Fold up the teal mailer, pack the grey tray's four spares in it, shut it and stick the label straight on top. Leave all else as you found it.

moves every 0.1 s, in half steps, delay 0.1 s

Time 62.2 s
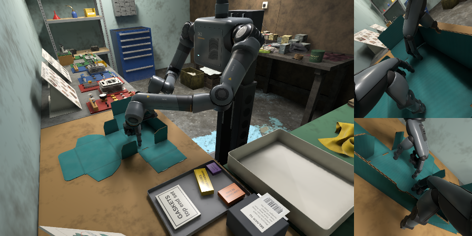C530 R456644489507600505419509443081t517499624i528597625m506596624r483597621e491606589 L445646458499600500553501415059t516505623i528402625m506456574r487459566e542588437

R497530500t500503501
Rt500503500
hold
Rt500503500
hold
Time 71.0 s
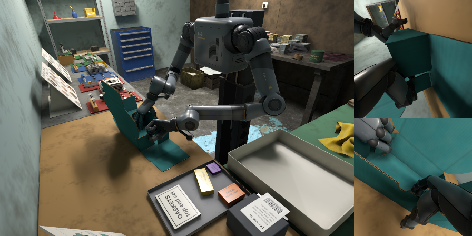C530 R457645489505600503419506442079t517499624i528593625m506596624r483595621e492606590 L462636440421542456551506414000t516463606i524448607m506456563r486457556e598602444

R498510506t500498500 L492530493
R498468509512502489500 L492532493
R493424508511502491500i500502500 L494532495
R490398502505500494500t500499499
R485402503502496501500t500499500i500499500
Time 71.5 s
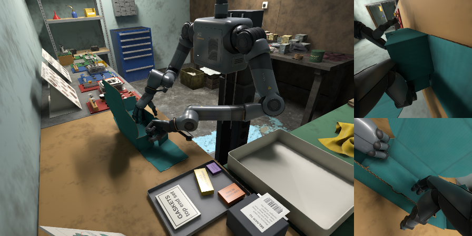C530 R457637490509599507418511443082t516497624i528596625m506597625r483597621e490606588 L462636440421543456551506414000t515463606i524448607m506455563r486457556e598602444

R475414507499488510500t500504501i500496500m500498500
R467432511497482516500t501500500i500501500m500499500r500498500e467476519 L497528497
R464454511497478519500t501506501i500499501m500498500
R463468513497476519500t500498499i500499500m500498500
R463474513497474519500t500498500i500500499m500499500r500499500
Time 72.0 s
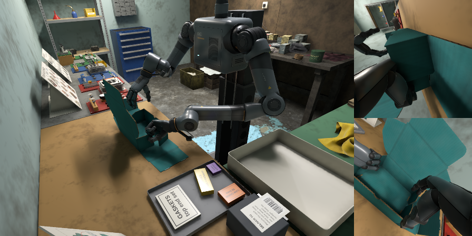C530 R451615493497600505425502433080t517499624i528596625m506596625r483595621e482601590 L462637440421543456551506414000t515463606i524448607m506455563r486457556e598602444

R463478513497474516500t500506501i500497500m500497500r500498500
R463480513498474514500t500500499i500500499m500498500
R461482517499472513500t500501499i500497500m500498500r500497500 L497528497493500502500
R460486518499470513500t500498499m500499500r500498500
R459490520498468511500r500498500
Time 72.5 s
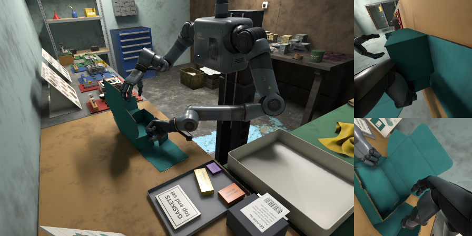C530 R441608497481598500445490417075t517501624i528593625m506593625r483593621e479595600 L462637440421543456551505414000t515463606i524448607m506455563r486457556e598602444

R459494523498466509500t500507501i500495501m500497500
R458496524498466506500t500501500i500498500m500498500r500499500
R455502527496464502500t500502500m500499500r500499500
R455506530494462500500t500507500i500496500m500498500r500499500
R454508532496464499500t500501500i500501500m500499500r500499500
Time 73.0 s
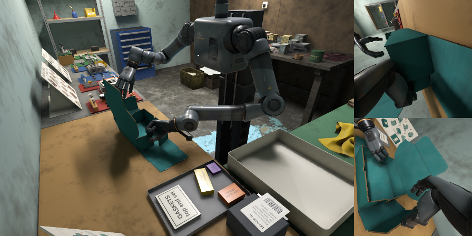C530 R429605505475596489479483404070t517503624i527589625m506590625r483591621e477585613 L462637440421543456551505414000t515463606i524448607m506455563r486457556e598602444

R456510533494464498500t500502500i500497500m500498500r500498500
R457512531494462495500t500498499i500502500m500499500r500499500
R459514528494462495500t500501500i500499500r500499500
R461514527492464493500t500506500i500496500m500497500r500499500
R464518527491464492500t500501500i500501500m500499500
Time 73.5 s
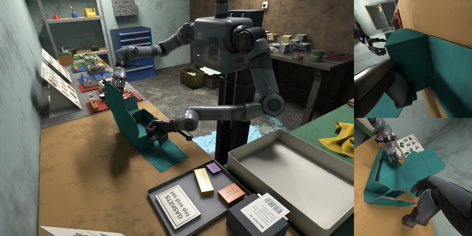C530 R420607513481595477510478403066t517506624i527588625m506589625r484589621e474574620 L462637440421543456551505414000t515463606i524448607m506455563r486457556e598602444

R469522523489464491500t500504500i500499500m500498500r500499500
R473526519488464490500t500497500i500502500m500501500r500499500
R476532519486466488500
R481540515486468488500t500498500i500500499m500501500r500499500
R485546514484468488500m500499500r500499500
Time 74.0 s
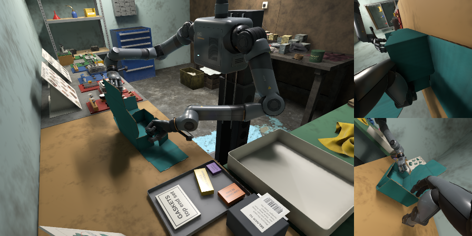C530 R413614520501592461541464416064t517507624i527587625m506588625r484588621e470577611 L462637440421543456551505414000t515463606i524448607m506455563r486457556e598602444

R490554512481470491500t500499500m500499500r500498500
R492564512478472494500t500505500i500497501m500497500
R496554507483480496500t500499500i500499501m500499500r500499500
R496530502491492498500t500503500i500496501m500499500
Rt500499500i500501500m500501500
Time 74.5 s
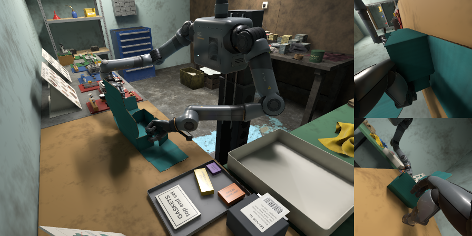C530 R413626523518583448556448436061t517508624i527585625m506586625r484586621e465582597 L462637440421543456551505414000t515463606i524448607m506455563r486457556e598602444

hold
hold
R512506462491496495500
R529508430481492491500
R537510418480492493500 L497528495496500502500
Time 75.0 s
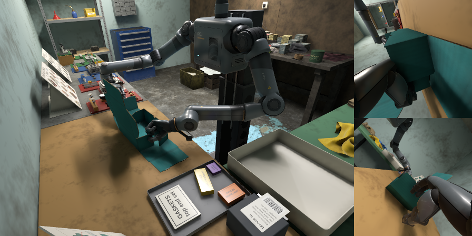C530 R415627518521580444557443440062t517508624i527586625m506586625r484586621e465583595 L462637441421543456551505414000t515463606i524448607m506455563r486457556e598602444

R537510424482494493500
R539510431484496494500
R539508436488498495500
R538508441494500500500e515518495
R536510441502502507500e513514503
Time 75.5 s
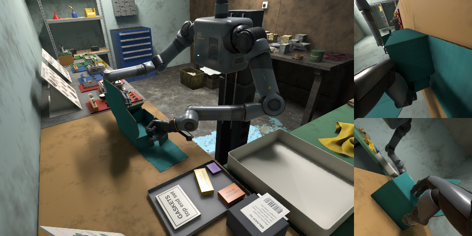C530 R426627501527570434556433451062t517508624i527586625m506586625r484586621e469590586 L462637440421543456551506414000t515463606i524448607m506455563r486457556e598602444

R533510444511504515500
R529508448515506519500
R516506466511504512500
R503504487
Ri500499499
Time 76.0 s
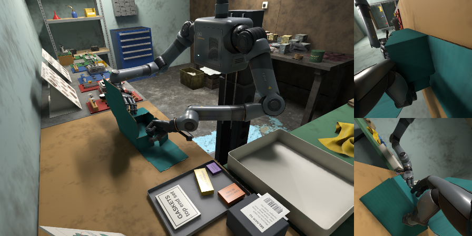C530 R435629488516578439562444445062t517508624i527586625m506586625r484586621e472593588 L462637440421543456551506414000t515463606i524448607m506455563r486457556e598602444

Rt500499500i500500499r500498500
Rt500503500i500498500m500498500r500495500
Rt500505500i500497501
R495506496505502504500t500506500i500496501m500497500r500496500
R495508493511506512500
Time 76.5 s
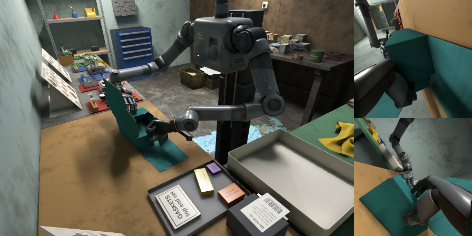C530 R435629488516578439562444445059t517509624i527586625m506585625r484582621e472593588 L462637440421543456551506414000t515463606i524448607m506455563r486457556e598602444

R497510492517508517500i500496500m500498500r500498500
R495512490520508517500t500504500i500495500m500498500r500497500
R495514490520508517500t500504499m500497499
R495514490518508519500t500504499i500495499r500497500
R495518490520510520500t500504499i500495499m500497499r500497500
